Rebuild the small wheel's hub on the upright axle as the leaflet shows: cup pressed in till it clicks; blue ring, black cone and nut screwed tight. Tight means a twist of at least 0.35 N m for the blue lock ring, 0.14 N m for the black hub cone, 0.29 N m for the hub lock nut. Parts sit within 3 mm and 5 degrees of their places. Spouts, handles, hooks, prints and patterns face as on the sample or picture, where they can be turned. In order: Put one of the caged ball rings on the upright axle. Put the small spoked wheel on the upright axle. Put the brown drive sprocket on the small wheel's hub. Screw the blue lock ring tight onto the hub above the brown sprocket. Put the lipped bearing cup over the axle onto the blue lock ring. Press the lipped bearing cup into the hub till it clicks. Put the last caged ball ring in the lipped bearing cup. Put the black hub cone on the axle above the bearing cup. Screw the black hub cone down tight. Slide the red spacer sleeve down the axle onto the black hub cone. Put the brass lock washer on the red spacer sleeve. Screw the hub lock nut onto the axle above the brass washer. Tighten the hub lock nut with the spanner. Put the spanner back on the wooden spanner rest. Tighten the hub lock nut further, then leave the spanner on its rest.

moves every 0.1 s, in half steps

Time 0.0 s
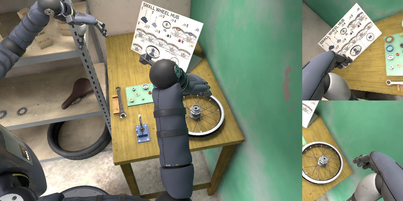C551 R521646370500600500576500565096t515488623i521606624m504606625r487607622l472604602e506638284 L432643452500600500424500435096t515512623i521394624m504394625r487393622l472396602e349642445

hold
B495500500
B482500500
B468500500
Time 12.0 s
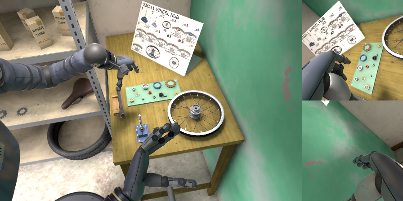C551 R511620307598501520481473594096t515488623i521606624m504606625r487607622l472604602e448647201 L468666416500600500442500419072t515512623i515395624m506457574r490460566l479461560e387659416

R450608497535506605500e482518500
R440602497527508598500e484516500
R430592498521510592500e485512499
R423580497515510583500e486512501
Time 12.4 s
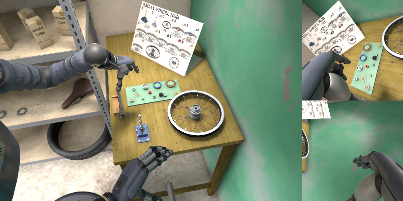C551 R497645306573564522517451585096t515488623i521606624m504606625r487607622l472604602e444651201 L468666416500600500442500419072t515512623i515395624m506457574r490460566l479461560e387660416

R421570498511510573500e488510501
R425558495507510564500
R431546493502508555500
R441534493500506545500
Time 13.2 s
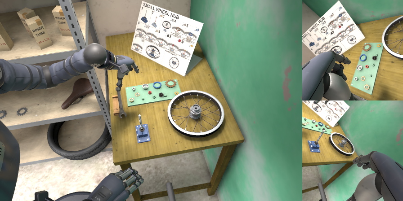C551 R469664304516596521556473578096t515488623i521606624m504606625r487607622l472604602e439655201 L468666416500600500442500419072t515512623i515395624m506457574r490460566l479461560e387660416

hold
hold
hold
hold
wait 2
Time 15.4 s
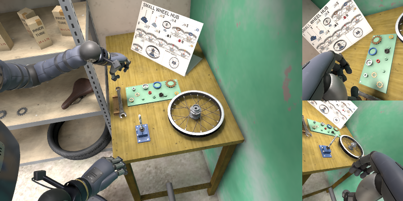C551 R459672320515597521556475579042t515519624i521576625m504577625r488577622l473580609e437667218 L458675431500600500442500419018t517477606i517431607m506457574r490460566l479461559e370658417

R492506510m500501500 L493504512l500500501
R494506510 L494504510i500499500
R496504509 L496506507
R496504507e502502508 L496506507
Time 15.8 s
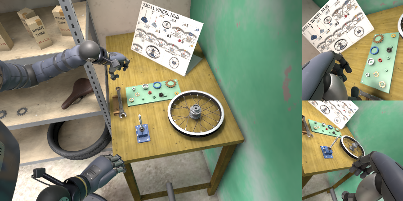C551 R458674322515597521556475579045t515517624i521577625m504577625r488577622l473580609e436669220 L457676433500600500442500419019t517477606i517429608m506457574r490460566l479461560e368658417

R497504505e503500503 L497502505
R499500502500502498500e502500501
Re500500502
R500500498500500500500
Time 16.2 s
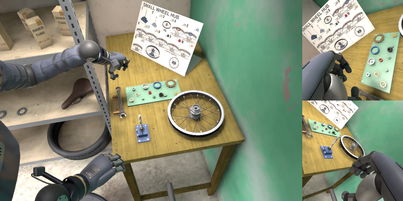C551 R458674322516597520556474578045t515517624i521577625m504577625r488577622l473580609e436669221 L457676434500600500442500419019t517477606i517429608m506457574r490460566l479461560e367658417

hold
L500504502t500502500i500498500
L505524511
L510548524500498500500t500502500
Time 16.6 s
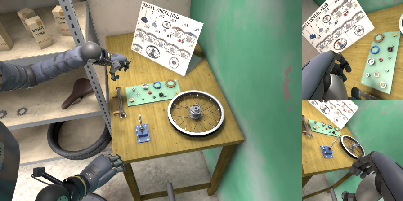C551 R458674322515597520556474579045t515517624i521577625m504577625r488577622l473580609e436669220 L458680436499600500442500419022t517479606i517427608m506457574r490460566l479461560e367658417

L515568538e496508491
L518580543501498498500e498510490
L519586545501498498500e505514487
L519586545501496498500e513516485
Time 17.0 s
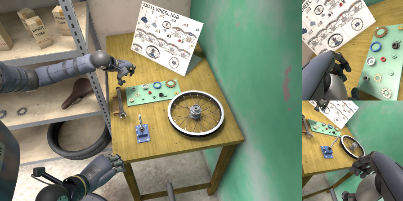C551 R458674322515597520556474579045t515517624i521577625m504577625r488577622l473580609e436669220 L462698445500600500443500418023t517480606i517427608m506457574r490460566l479461560e367661414

L517578537e515514486
R500500500 L513570528
L508554519
L502538508502500500500
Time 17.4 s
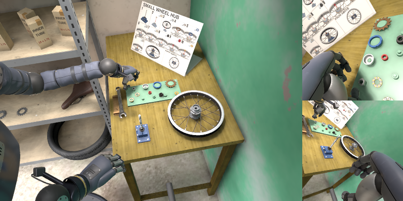C551 R458674322515597520556474579045t515517624i521577625m504577625r488577622l473580609e436669220 L464712451500600501444501417023t517480606i517427608m506457574r490460566l479461560e371663412

L500518500
hold
L500500500
hold
L500502500
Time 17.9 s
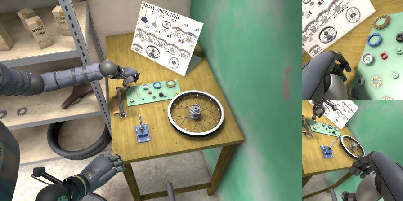C551 R458674322515597520556474579045t515517624i521577625m504577625r488577622l473580609e436669220 L464713451501600501444501417023t517480606i517427608m506457574r490460566l479461560e371664411

L502516500
L504530501
L504534501
L502530501
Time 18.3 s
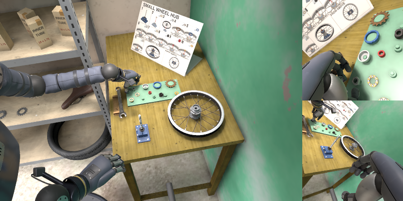C551 R458674322515597520556474579045t515517624i521577625m504577625r488577622l473580609e436669220 L465719451500600501444501417023t517480606i517427608m506457574r490460566l479461560e372665409

L500526502
L500522500
L500512498
hold
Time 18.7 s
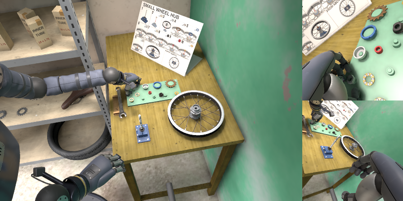C551 R458674322515597520556474579045t515517624i521577625m504577625r488577622l473580609e436669220 L465723451501600501444501417023t517480606i517427607m506457574r490460566l479461560e373666408

hold
L500500500e503510487
Le511528458
Li499499500e521540438
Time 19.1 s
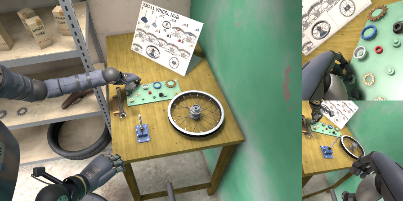C551 R458674322515597520556474579045t515517624i521577625m504577625r488577622l473580609e436669220 L465723451501600501444501417023t517480606i517427607m506457574r490460566l479461560e374669404

Le529540432
Le535536430
Le541530429
Le545524430
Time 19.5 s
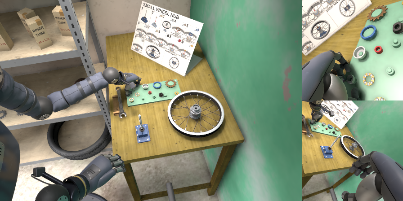C551 R458674322515597520556474579045t515517624i521577625m504577625r488577622l473580609e436669220 L465723451501600501444501417023t517480606i516426607m506457574r490460566l479461560e382677389

Le550518433
Le555514436
Le548506448
hold
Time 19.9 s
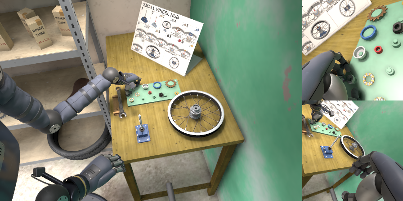C551 R458674322515597520556474579045t515517624i521577625m504577625r488577622l473580609e436669220 L465723451501600501444501417023t517480606i516426607m506457574r490460566l479461560e393680376

Li500501500
hold
hold
L500498500t500499500
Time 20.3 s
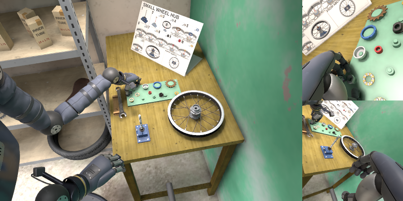C551 R458674322515597520556474579045t515517624i521577625m504577625r488577622l473580609e436669220 L465723451501600501444501417023t517480606i517427607m506457574r490460566l479461560e393680375

L499478494498504499500t500497500i500502500e484502510
L497460486495510495500t500492498i501507498m500499498r500500498l500499498e465500525
L492466475492518492500t501488497i502511496m500500497r500500497l501500497e444498531
L488480468487526489500t500499500i500501500m500500501r499500500l501500500e434496534
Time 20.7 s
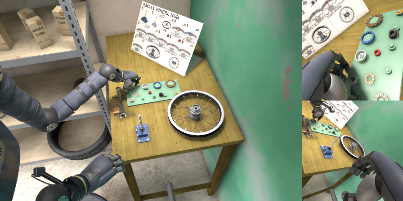C551 R458674322515597520556474579045t515517624i521577625m504577625r488577622l473580609e436669220 L464717448504600498438501421012t517472605i518434605m506456572r490460564l479461558e386680379

L489488461485530487500t500505501i499496502m500500502r500500502l500500502e440494526
L491490461485532487500r500500502l500500502
L489490461485532487500t500503501
L489490461485530487500
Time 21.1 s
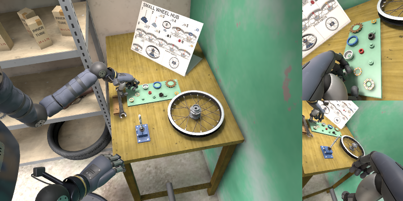C551 R458674322515597520556474579045t515517624i521577625m504577625r488577622l473580609e436669220 L462715439511598485421499438018t517477606i517430607m506457574r490460566l479461560e375679384

L490490465487526489500
L491492471490524490500
L495494479492518492500
L496496484493512496500
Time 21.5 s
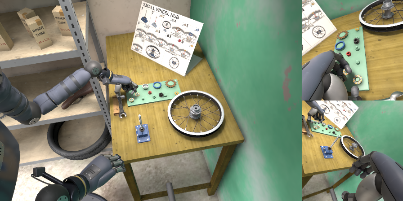C551 R458674322515597520556474579045t515517624i521577625m504577625r488577622l473580609e436669220 L460713432515596475412502453018t517477606i517430607m506456574r490460566l479461560e369677386

L498498492495506497500
hold
hold
L509514502
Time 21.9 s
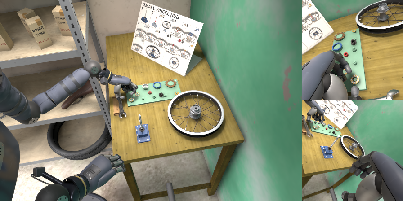C551 R458674322515597520556474579045t515517624i521577625m504577625r488577622l473580609e436669220 L460712431515595473410502456018t517477606i517430607m506456574r490460566l479461560e368677386

L515526505
L515528505
L511524504
L505522503
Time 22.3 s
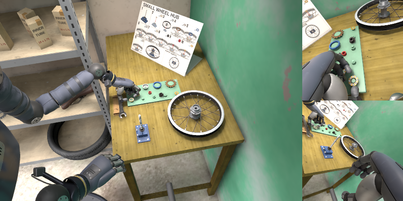C551 R458674322515597520556474579045t515517624i521577625m504577625r488577622l473580609e436669220 L463718432515595473410502456018t517477606i517430607m506456574r490460566l479461560e371677387

L500520502
L500512500
hold
hold
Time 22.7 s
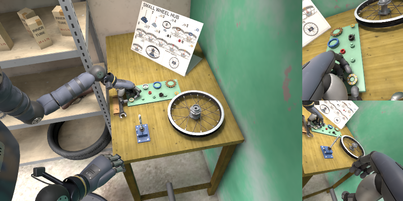C551 R458674322515597520556474579045t515517624i521577625m504577625r488577622l473580609e436669220 L463721432515595473410502455018t517477606i517430607m506456574r490460566l479461560e372677386

hold
Lt500492500i501508500
Lt500488500i501511501
Li501511500
Lt500498500i500501499
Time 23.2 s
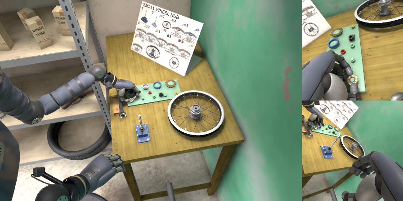C551 R458674322515597520556474579045t515517624i521577625m504577625r488577622l473580609e436669220 L463720432516595473410502455009t517470608i517436609m506457574r490460566l479461560e372677386

Lt501502498i501503497m500500499r500500499l500500499
Lt500498497i501506496m500500497r500500497l500500497
Lt500498497i501505497l501500497
Lt500499499i501503499m500500497r500500497
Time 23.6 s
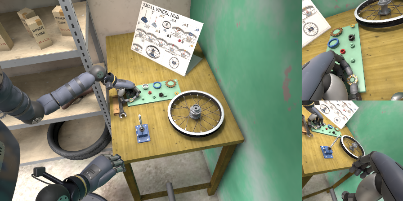C551 R458674322515597520556474579045t515517624i521577625m504577625r488577622l473580609e436669220 L463721432515595473410502455010t518471606i518436607m506457571r490460563l479461557e372677386

Lt500501499m500500497r500500497l501499498
Li500502499m500500497r500500497l500500498
Li500503499m500500497r500500497l500500498
Lt500499500i500504499m500500497r500500497l500500498
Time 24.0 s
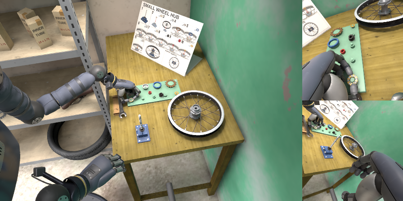C551 R458674322515597520556474579045t515517624i521577625m504577625r488577622l473580609e436669220 L464721432515595473410502455010t518472605i518436607m506456567r491460560l479461554e372677386

Lt500498500i501504498m500500497l500499498
Lm500500499l500500499
Lt500501500i500499499m500500503r500500502l500500502
Lt499505501i499494501m500500506r499499505l500501503
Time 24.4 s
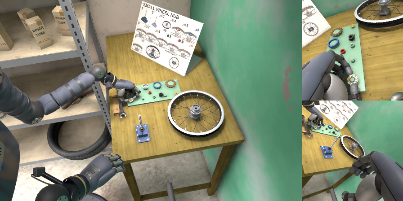C551 R458674322515597520556474579045t515517624i521577625m504577625r488577622l473580609e436669220 L463721432515595473410502455011t518472606i518436607m506457567r491460560l479460554e372677386

Lt499505501i499493501m500500506r500500505
Li499494501m500500506l500500502
Lr500500502l500500502
Lt500501500i500499500m500500502r500500502
Ll500500502
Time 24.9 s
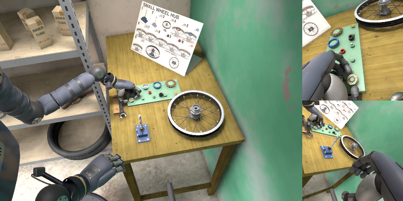C551 R458674322515597520556474579045t515517624i521577625m504577625r488577622l473580609e436669220 L463721432515595473410502455019t517476607i517429608m506457574r490460565l478461557e372677386

L498488499
L493466496r500500501l501500502
L488458494
L484466491
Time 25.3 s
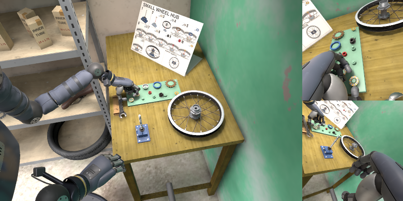C551 R458674322515597520556474579045t515517624i521577625m504577625r488577622l473580609e436669220 L462715431516595473411502455019t517477607i517429608m506457574r490460566l479461560e370677387

L484480493
L493490496
hold
L500502500
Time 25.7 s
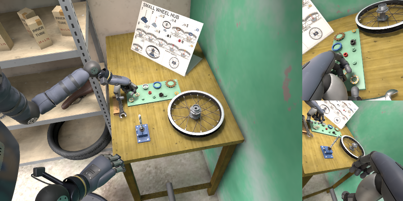C551 R458674322515597520556474579045t515517624i521577625m504577625r488577622l473580609e436669220 L460712430516595473411502455019t517477607i517429608m506457574r490460566l479461560e368677386

hold
L500500500500496500500
L500500498500488500500
L501500496500478500500
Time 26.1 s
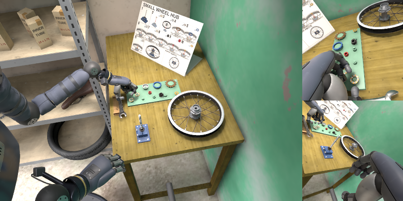C551 R458674322515597520556474579045t515517624i521577625m504577625r488577622l473580609e436669220 L460713430517595473412502452019t517477607i517429608m506457574r490460566l479461560e368678385

L501498498500470500500
L503498497500466500500
L503500495500466502500e504510464
L501500496500466502500e497506476
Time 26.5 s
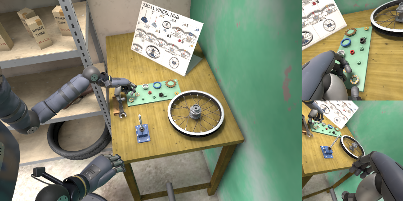C551 R458674322515597520556474579045t515517624i521577625m504577625r488577622l473580609e436669220 L461712430522595478427501432019t517477607i517429608m506457574r490460566l479461560e369680376

L501500496500468500500e495504479
L503500495502470500500e497502480
L503500495502472500500e499502486
L501500496500478500500e500502492
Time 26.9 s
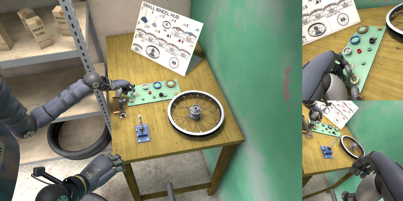C551 R458674322515597520556474579045t515517624i521577625m504577625r488577622l473580609e436669220 L461712429527595485445502417019t517477607i517429608m506457574r490460566l479461560e369681372

L501500498500484500500e501500496
L500500500500490500500
hold
hold
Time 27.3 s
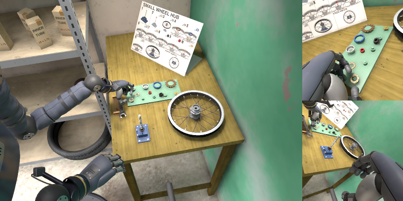C551 R458674322515597520556474579045t515517624i521577625m504577625r488577622l473580609e436669220 L461712429528595487452502412019t517477607i517429608m506457574r490460566l479461560e369681371

L506512509e495496524
L510524516e491492539
L508528517e496494528
L505526511e501498512
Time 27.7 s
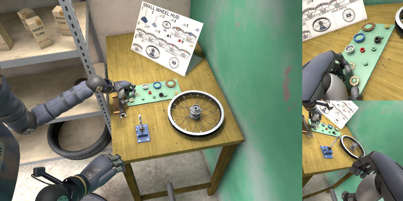C551 R458674322515597520556474579045t515517624i521577625m504577625r488577622l473580609e436669220 L463717431528595487452502413019t517477607i517429608m506457574r490460566l479461560e368680376

L503524505e500498508
L502520500e496498509
L500512498e495498505
hold
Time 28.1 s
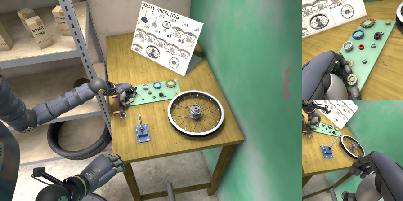C551 R458674322515597520556474579045t515517624i521577625m504577625r488577622l473580609e436669220 L463721432528595487452502413019t517477607i517429608m506457574r490460566l479461560e367679378

L498500500
hold
Lt500496500i500504500
Lt500488500i501512500
Li501512500
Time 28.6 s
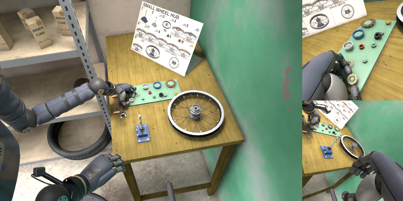C551 R458674322515597520556474579045t515517624i521577625m504577625r488577622l473580609e436669220 L463721432528595487452502413012t517472607i517434608m506457574r490460566l479461560e367679378

Li500502500
Lt500502499i500502498
Lt500502497i501506496m500500498r500500498l500500498
Lt501499497i502509496m500500497r500500497l500500497
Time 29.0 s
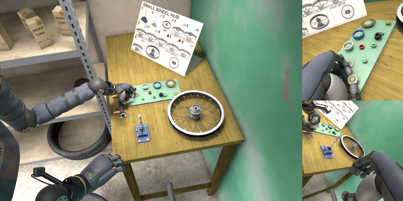C551 R458674322515597520556474579045t515517624i521577625m504577625r488577622l473580609e436669220 L463721432528595487452502413010t517471606i517435608m506457574r490460566l479461559e367679378

Lt501497497m500500497
Lt501494498i502509496m500500497r500500497l501500497
Li501509497m500500497r500500497
Lm500500497l501499498
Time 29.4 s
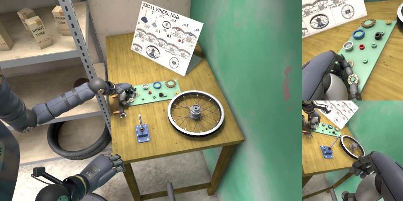C551 R458674322515597520556474579045t515517624i521577625m504577625r488577622l473580609e436669220 L463721432528595487452502413008t518470606i518437607m506457570r491460562l479461556e367679378

Lm500500497r500500497l500500498
Lm500500497l500500498
L500498498m500500497r499500497l500500498
L504476491500504500500
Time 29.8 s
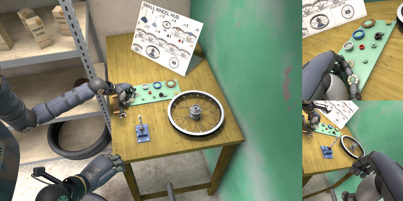C551 R458674322515597520556474579045t515517624i521577625m504577625r488577622l473580609e436669220 L463720432528595487452502413008t518470607i518438607m506457566r490460559l479460553e367679378

L508452482500512500500m500499497r500499498l500499499
L513444466500522500500
L517448451498532500500
L520450444498536499500m500499499r499499499l500499499
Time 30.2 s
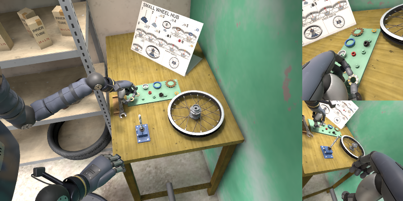C551 R458674322515597520556474579045t515517624i521577625m504577625r488577622l473580609e436669220 L466710424525595482438501421009t518470607i518438608m506456563r491459557l479460552e365678383

L520452444498536499500
L520454444498536499500
L522456444498536499500r500498499
L522460444498536499500
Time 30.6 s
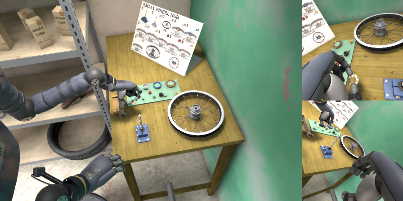C551 R458674322515597520556474579045t515517624i521577625m504577625r488577622l473580609e436669220 L470700411520595475419501441009t518470607i518438608m506455562r490458556l478459551e365675390

L520462444498536499500
L520462444498536499500
L520464446498536499500
L519468448498534500500t499494496
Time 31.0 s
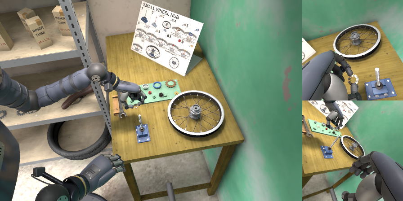C551 R458674322515597520556474579045t515517624i521577625m504577625r488577622l473580609e436669220 L474691399513594469406501465009t518470607i518438608m506455562r490457556l478459551e370673397

L516472455498528500500
L513478466500520498500
L509486475500514498500
L504492489498508500500
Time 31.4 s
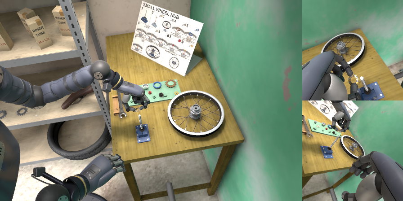C551 R458674322515597520556474579045t515517624i521577625m504577625r488577622l473580609e436669220 L477687391508594467402502481009t517470607i518438608m506455562r490457556l478459551e375671401

hold
L500500500
L500500500500500498500
hold
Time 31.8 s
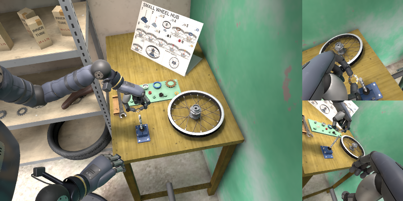C551 R458674322515597520556474579045t515517624i521577625m504577625r488577622l473580609e436669220 L477686390507594466401502483009t517470607i518438608m506455562r490457556l478459551e375671401

L500500500
L500502498500500502500
L504506493505500505500
L509510488510502508500
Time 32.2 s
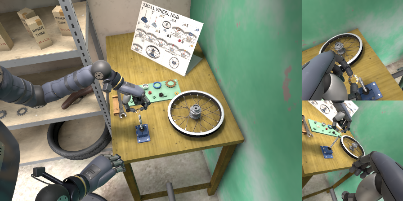C551 R458674322515597520556474579045t515517624i521577625m504577625r488577622l473580609e436669220 L477687390506594468401501483009t517470607i518438608m506455562r490457556l478459551e376671401

L507514486510502510500
L506516488510500508500
L503516493507500504500
L501514498
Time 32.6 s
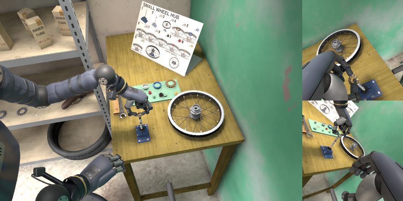C551 R458674322515597520556474579045t515517624i521577625m504577625r488577622l473580609e436669220 L478690388500597474401496484009t517470607i518438608m506455562r490457556l478459551e379671401

L500510500
hold
hold
hold
